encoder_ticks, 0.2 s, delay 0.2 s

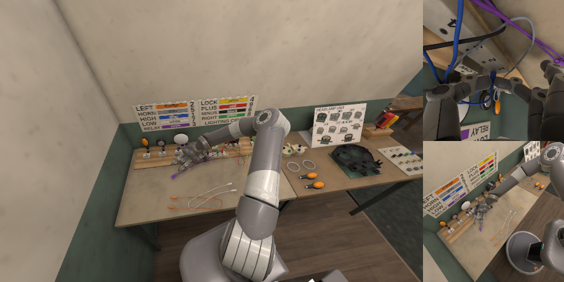R joints 49 67 49 103 -64 9 -105, 716 10 57, 49 41 -77, -67 75 -3, 4, tips 0 -16 159, 30 94 176, 0 11 161, -30 95 177. Torso joints 868. Base. Camera 13 123 889, 64 -29 -71, -41 -91 0
2602,2814,2600,3220,1323,2145,849,4,0,-16,159,30,94,176,0,11,161,-30,95,177,868,0,0,2048

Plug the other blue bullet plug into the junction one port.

2597,2822,2591,3214,1322,2143,850,0,0,1,147,30,94,176,0,-15,143,-30,94,177,867,0,0,2048
